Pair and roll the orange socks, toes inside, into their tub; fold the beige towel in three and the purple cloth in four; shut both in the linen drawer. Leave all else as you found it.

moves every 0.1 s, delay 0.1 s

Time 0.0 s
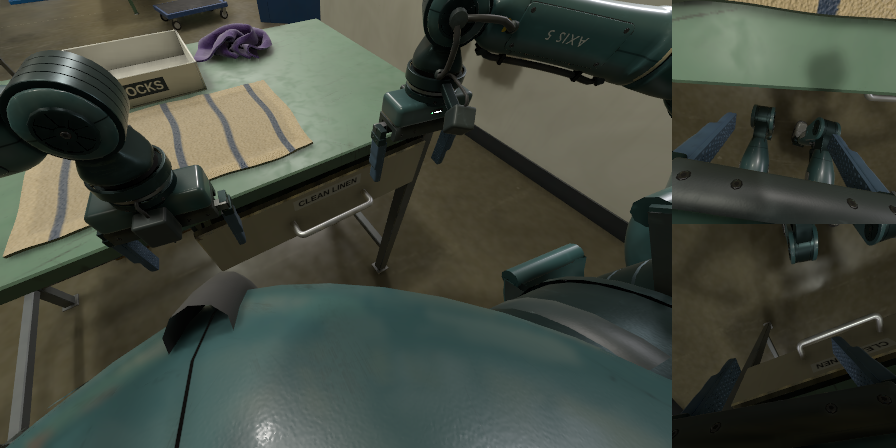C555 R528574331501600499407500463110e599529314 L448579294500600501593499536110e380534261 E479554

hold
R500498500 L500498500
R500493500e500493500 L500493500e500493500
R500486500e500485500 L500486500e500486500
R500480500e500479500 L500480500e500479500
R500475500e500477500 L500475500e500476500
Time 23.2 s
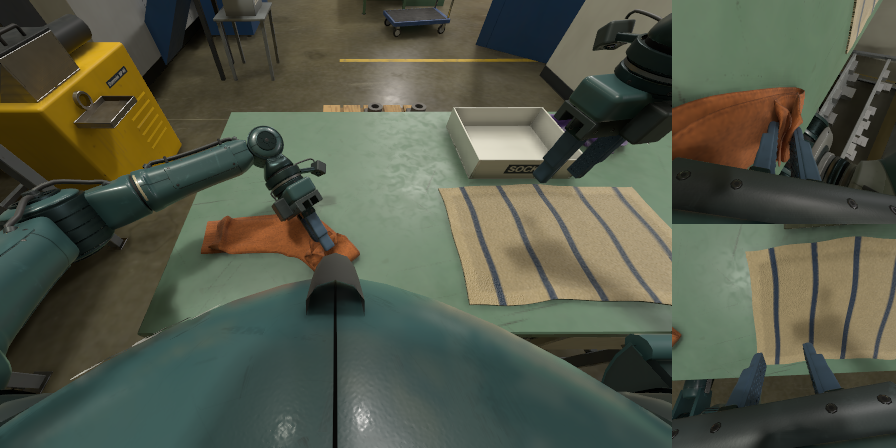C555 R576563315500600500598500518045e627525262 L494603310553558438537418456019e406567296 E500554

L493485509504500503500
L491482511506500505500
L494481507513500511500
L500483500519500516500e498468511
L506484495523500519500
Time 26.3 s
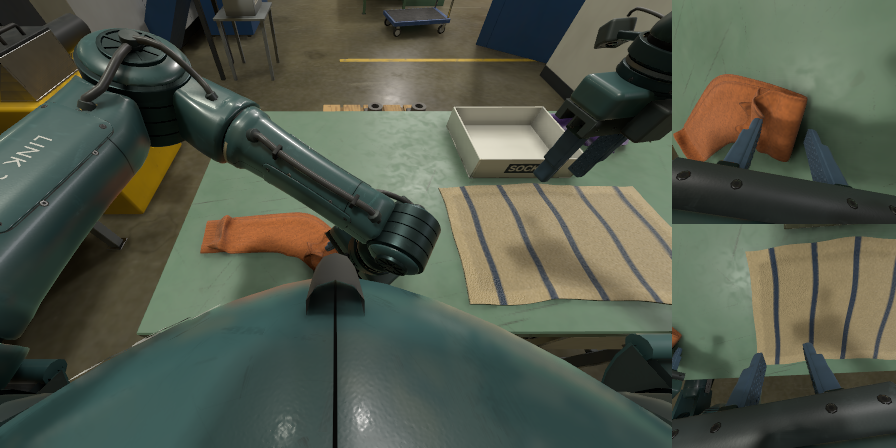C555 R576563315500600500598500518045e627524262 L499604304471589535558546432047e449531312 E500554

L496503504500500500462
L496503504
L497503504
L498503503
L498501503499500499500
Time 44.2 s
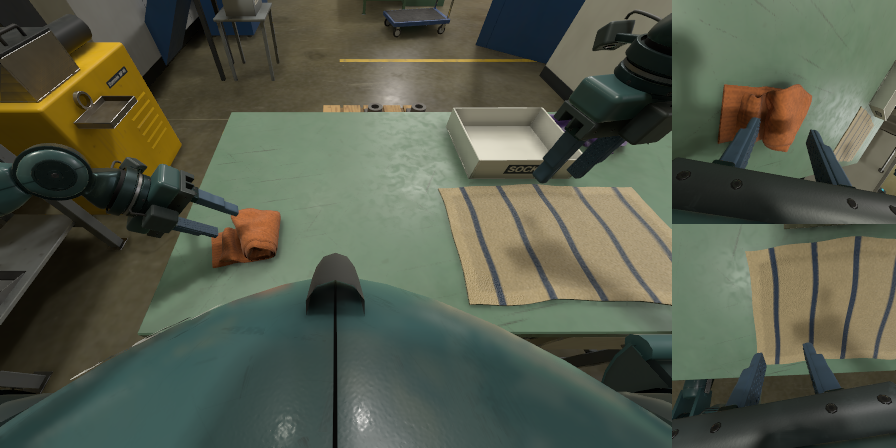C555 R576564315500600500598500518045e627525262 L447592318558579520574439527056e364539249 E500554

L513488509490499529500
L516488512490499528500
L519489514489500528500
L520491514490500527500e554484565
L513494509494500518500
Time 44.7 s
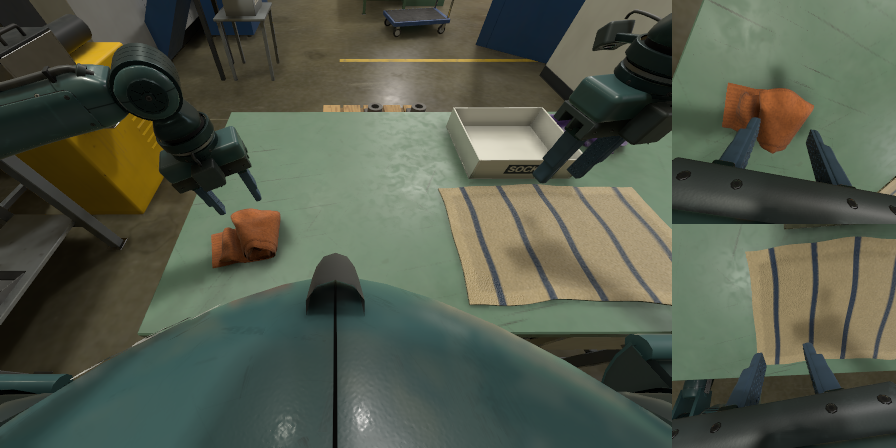C555 R576564315500600500598500518045e627524262 L455585324510599504593489535056e380538283 E500554

L505497503
hold
hold
hold
hold
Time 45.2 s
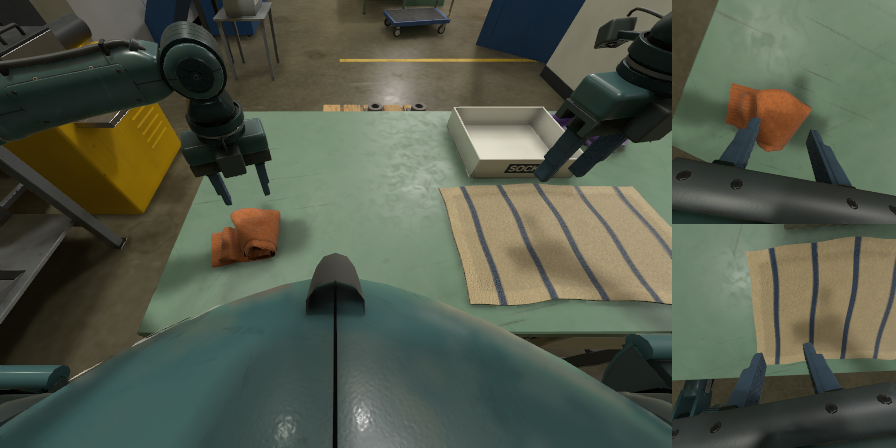C555 R576563315500600500598500518045e627524262 L458584325500600500594500535056e389534294 E500554

L508510495498508509500
L516519490496516518500
L521523489495519523500
Re500499500 L519522490495518522500e554490528
L511526492496513520500e547484521
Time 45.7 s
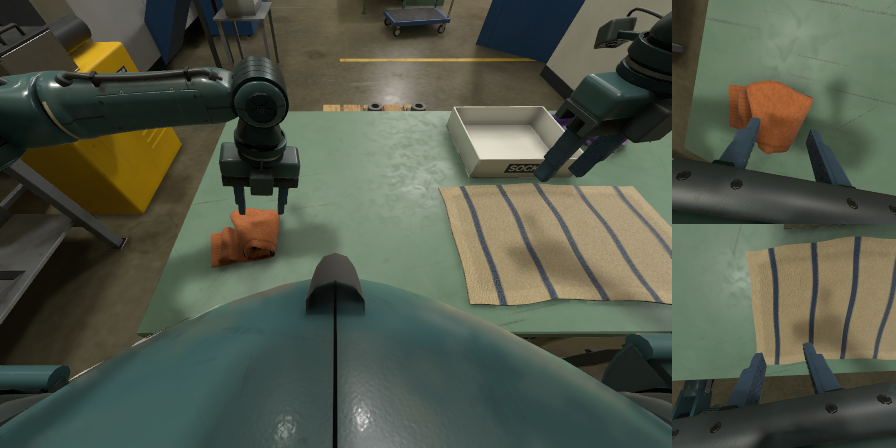C555 R576563315500600500598500518045e627524262 L464591321475597497596525515056e402534302 E500554

L503528495498508516500e539490514
L498527498499503510500
L497521499500501505500
L498512500
hold
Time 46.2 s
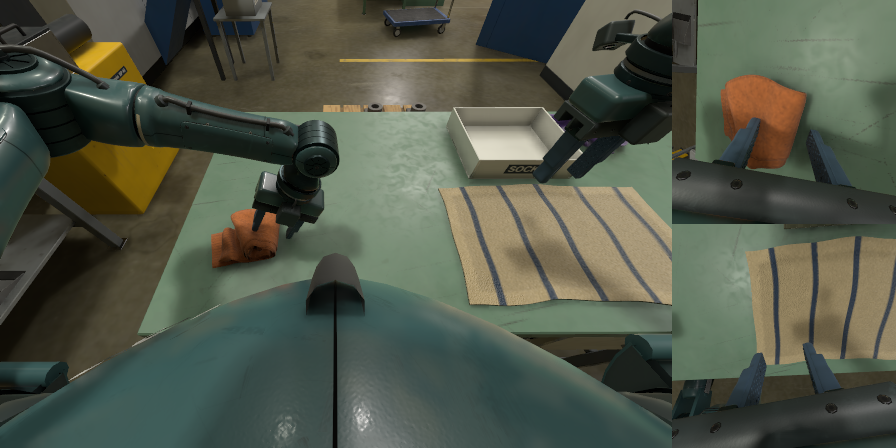C555 R576564315500600500598500518045e627525262 L465605320454589498589546504056e419533309 E500554

hold
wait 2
L498502500500500500460
L495503500500500500460
L493504500500499500460
L494503500500499500460
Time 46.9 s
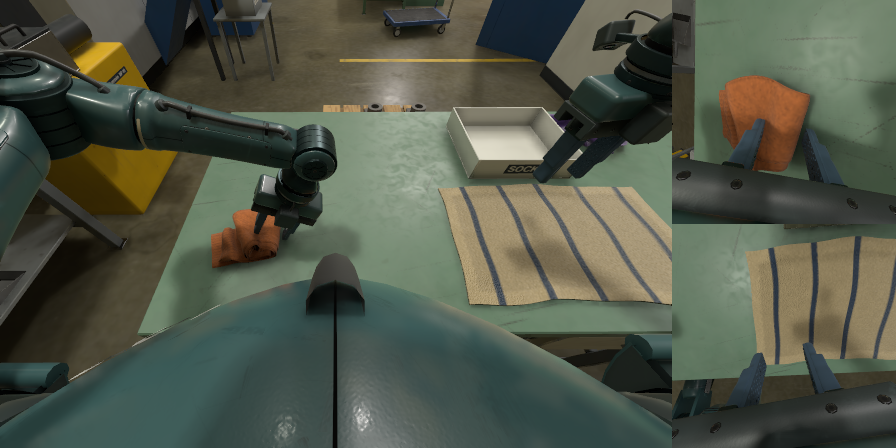C555 R576564315500600500598500518045e627525262 L464606320454589498589546504041e418534309 E500554

L495503500500500500490
L495503499500500500490
L495503499500500500490
L496501500500500498490
L496492499500499490490
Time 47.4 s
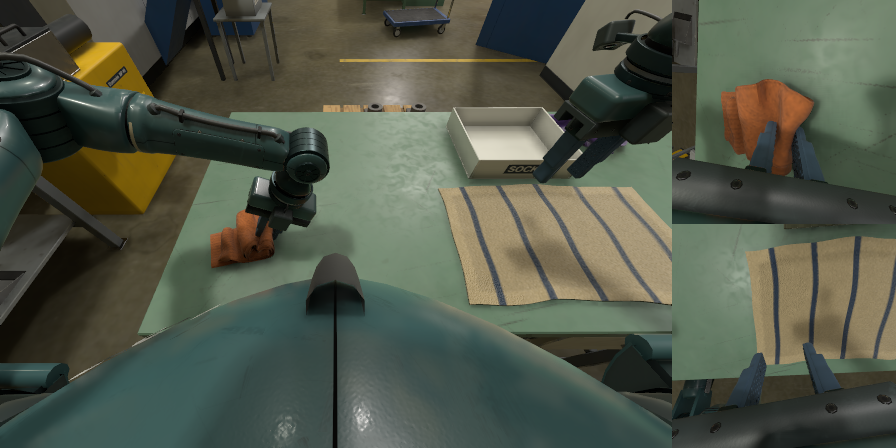C555 R576564315500600500598500518045e627525262 L461606320454589498589546504018e416534309 E500554

L494482498501498481491
L488476497502496473493
L485474496503495469494
L481479494504493467494
L477486493504492467494
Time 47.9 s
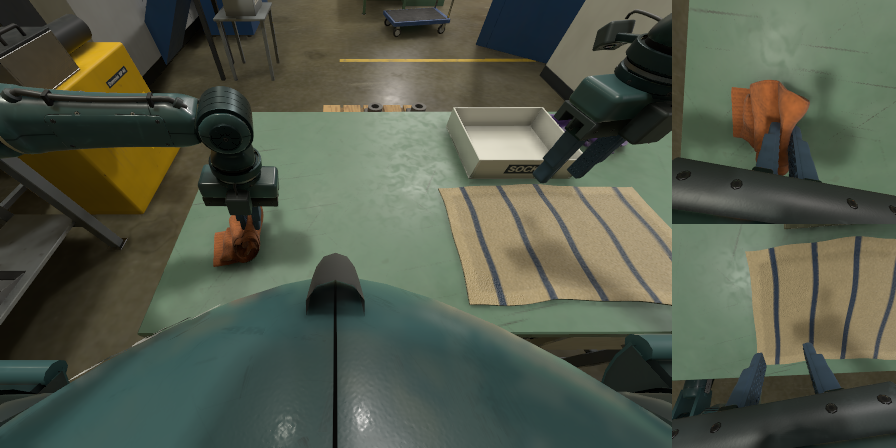C555 R576564315500600500598500518045e627525262 L456596318494600500599506511011e392532296 E500554

L474493493505491468494
L472497493505491468500
L470503491506490468500
L469507491508490469500
L470511492509491472500
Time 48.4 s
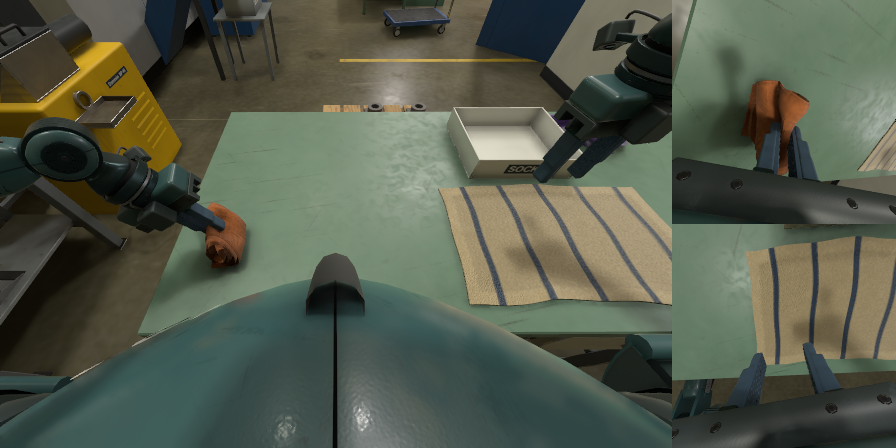C555 R576563315500600500598500518045e627525262 L442594314549586514583449523011e365537256 E500554

L471514494508493475500
L473517495507496479500
L477516496506498483500
L487510497504500490500
hold
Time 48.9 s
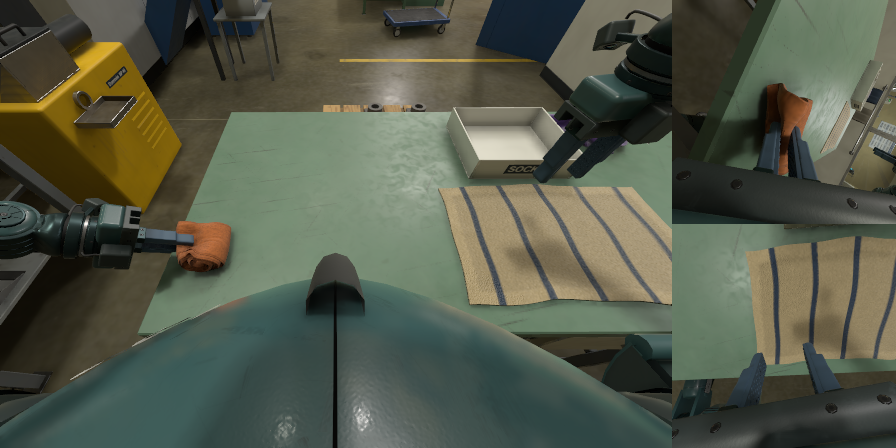C555 R576563315500600500598500518045e627525262 L428602311576559528554419522010e362535233 E500554

L501500500501500500500
hold
L500500500500500500500
hold
hold
L501497501500500500540
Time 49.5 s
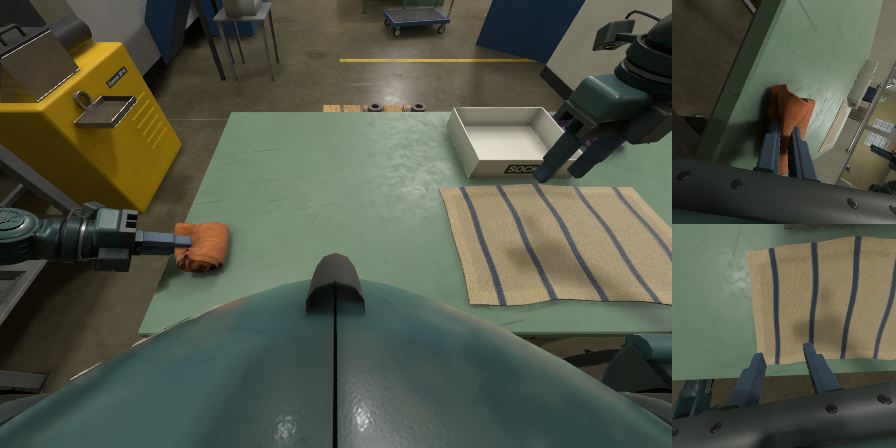C555 R576564315500600500598500518045e627525262 L428602311577558529554418520010e362535233 E500554

L501494501500500500540
L499492500500500501537
L496490498499500502500
L490485496498500504500
L487481495497500508500e500497485
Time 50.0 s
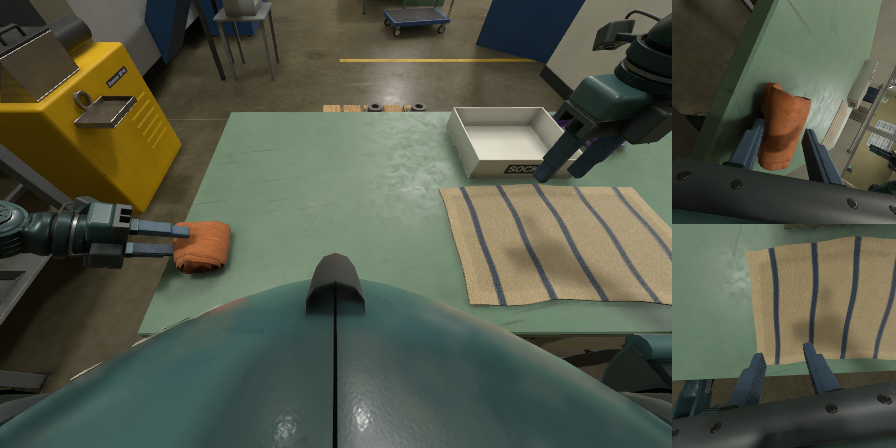C555 R576564315500600500598500518045e627525262 L427598310575559528556420521050e362534231 E500554

L492483496494501516500e500500494
L501487500491501524500
L508489504489500528500
L511489506489499529500
L514489510490500528500
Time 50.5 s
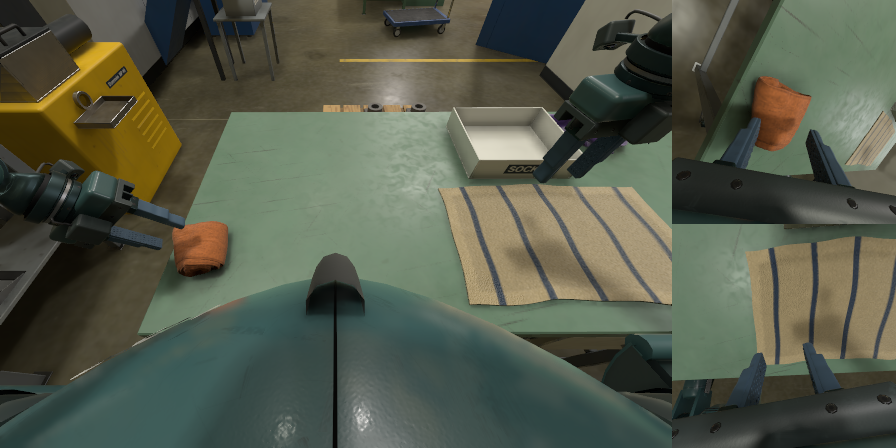C555 R576564315500600500598500518045e627525262 L426591309553583519578444529055e362534233 E500554

L517489513490500528500
L521489516490499528500
L522490516491499527500e533494582
L516493511494500518500e526493553
hold
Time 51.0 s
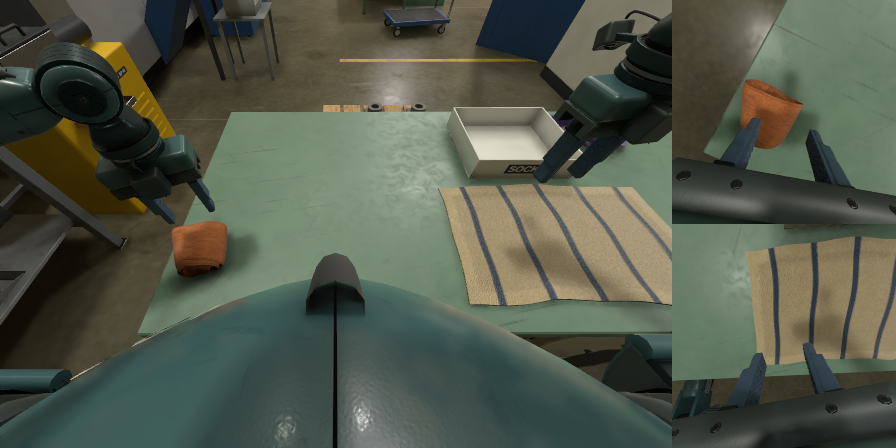C555 R576564315500600500598500518045e627524262 L436584317502600501594498535055e371535270 E500554

hold
hold
hold
hold
hold
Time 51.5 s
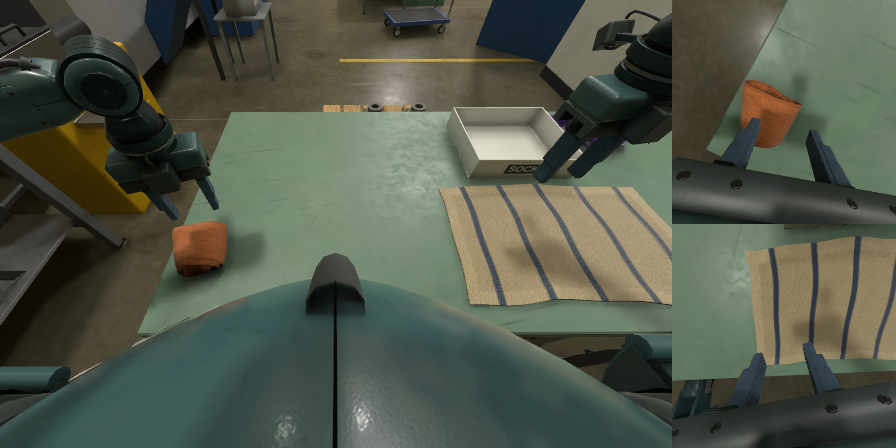C555 R576564315500600500598500518045e627525262 L437584317500600500594500535055e374534276 E500554

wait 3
L497505493506501502540
L494510486512502504540
L493512483514502505540
L494512484514502505540
L495514489511502504533
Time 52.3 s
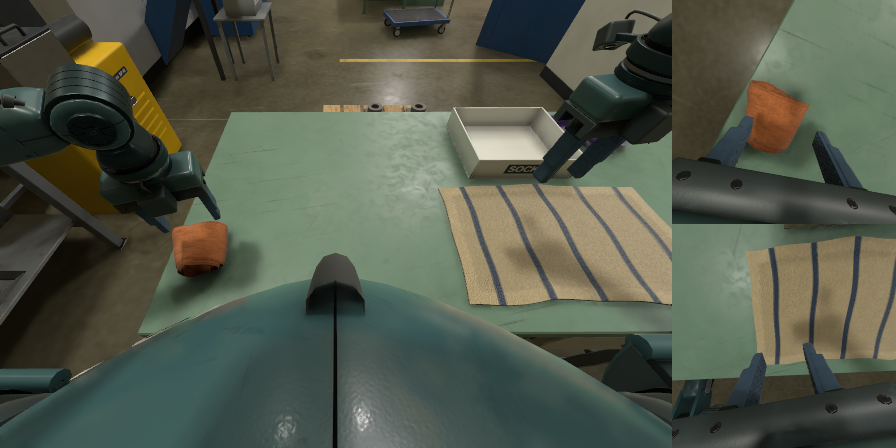C555 R576563315500600500598500518045e627525263 L435588313495599514594500533077e371535270 E500554

L496516494508501503500
L497521500
L497524503
L498525505
L498524505
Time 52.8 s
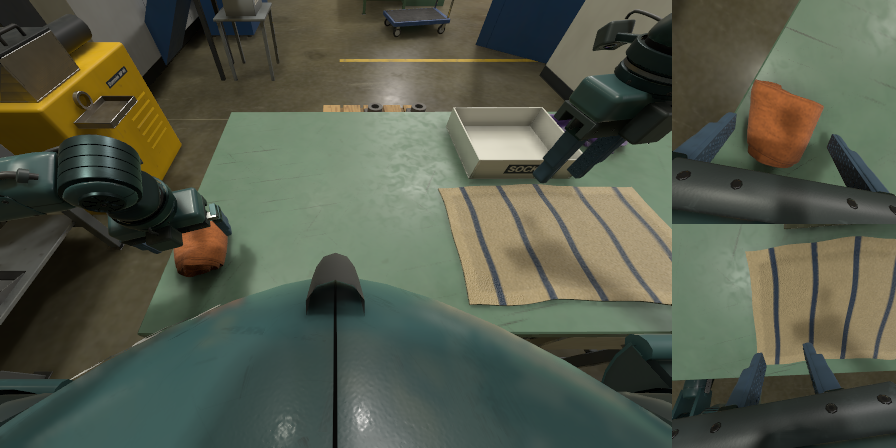C555 R576564315500600500598500518045e627525262 L433597310491596526595500532110e369539266 E500554

L499523504
L499520502
L500512501
hold
L500500500
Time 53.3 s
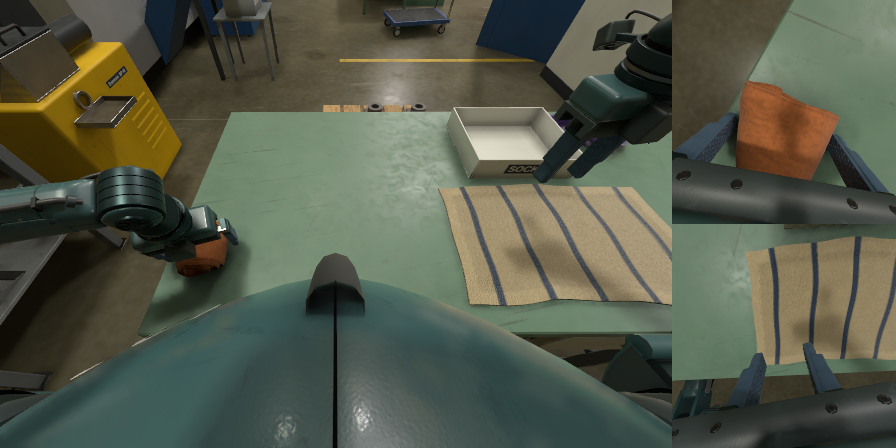C555 R576564315500600500598500518045e627525262 L432608312491596526595500532110e370543266 E500554

hold
L500500500500500500460
L500500500500500500460
L500500500500500500460
L500500500500500500460
L500500500500500500490
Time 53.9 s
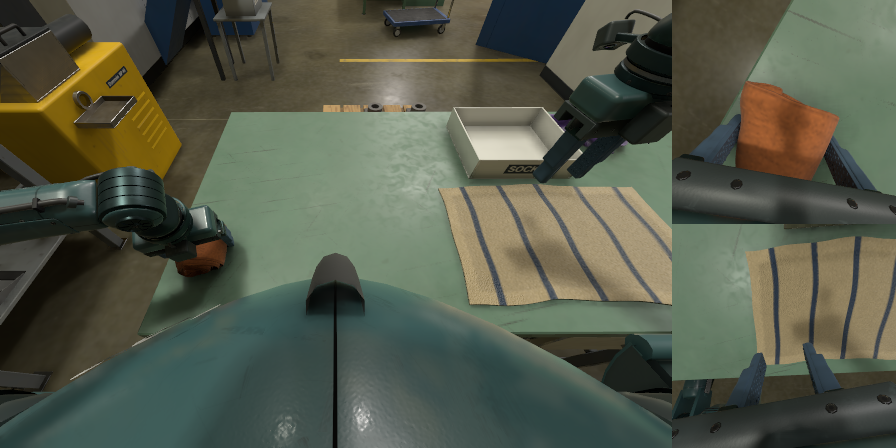C555 R576564315500600500598500518045e627525262 L432608312491596526595500532087e370543266 E500554

L500500500500500500490
L500500500500500500490
L500500500500500500490
L500500500500500500490
L500500500500500500490
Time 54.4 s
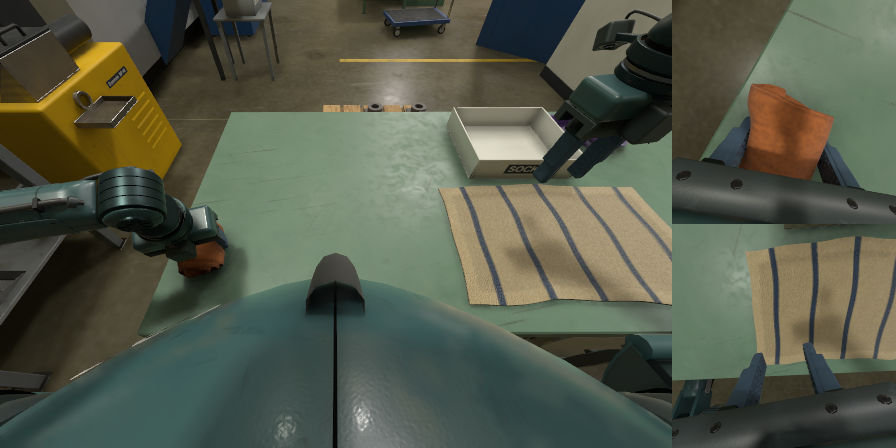C555 R576564315500600500598500518045e627525262 L432608312491596526595500532068e370543266 E500554

L500500500500500500490
L500500500500500500490
L500500500500500500490
L500500500500500500490
L500500500500500500490
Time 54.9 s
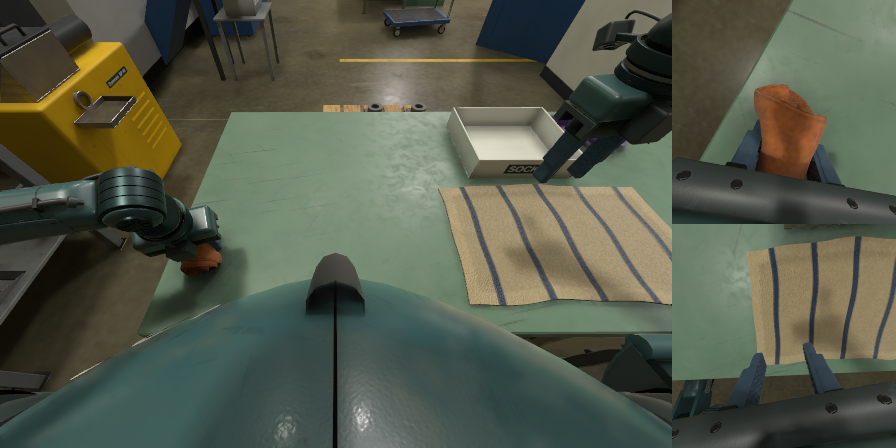C555 R576564315500600500598500518045e627525262 L432608312491596526595500532039e370543266 E500554

L500500500500500500490
L500500500500500500490
L500500500500500500490
L500501500500500500490
L500501500
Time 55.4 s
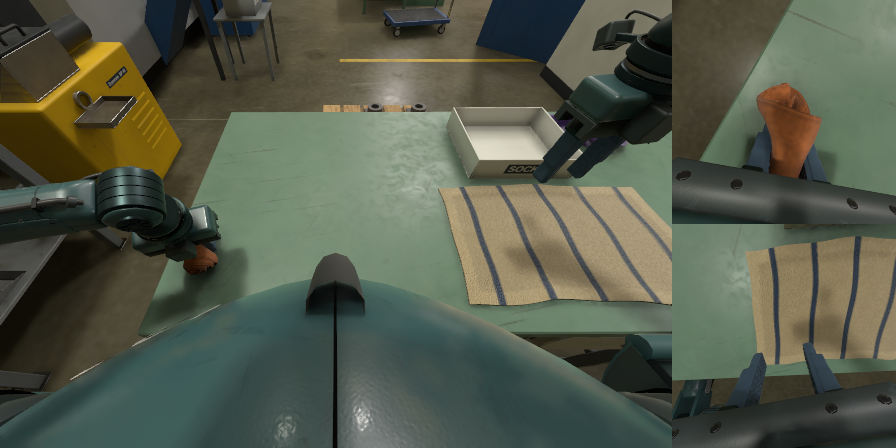C555 R576564315500600500598500518045e627525262 L432608312491596526595500532021e370543266 E500554

hold
hold
hold
L500501500500500500506
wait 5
L500499500
L500496500
L500485501
L500474501e498489499
L502468502500501500500e500485502
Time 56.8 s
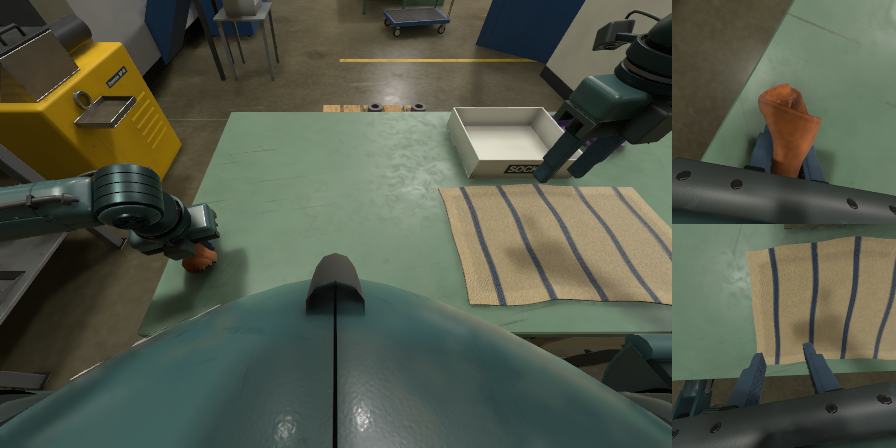C555 R576564315500600500598500518045e627525262 L432605312491596526595500532021e369542266 E500554

L505468503499503500500
L511470505495510501500
L515473507490517502500
L518474509488522502500
L520475510487523502500
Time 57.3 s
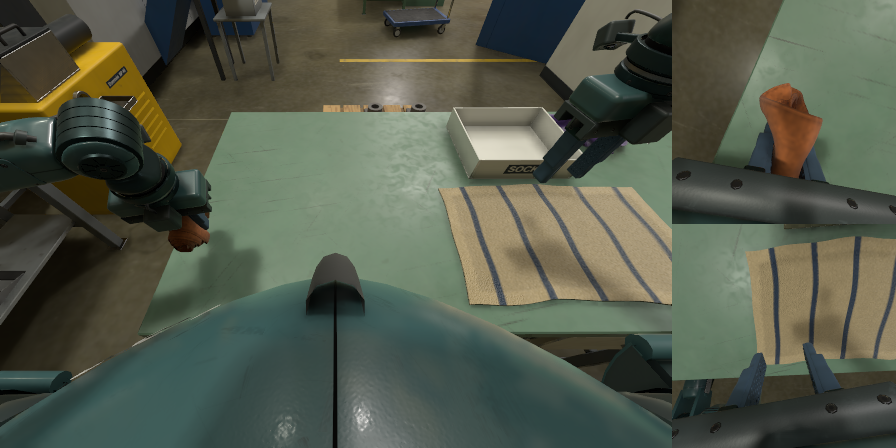C555 R576563315500600500598500518045e627525262 L436589314493598520598503519021e371536271 E500554

L521475510488523502500
L521474510488522502500
L520474510488522503500
L519474510488522503500
L519475510488522502500e528478524
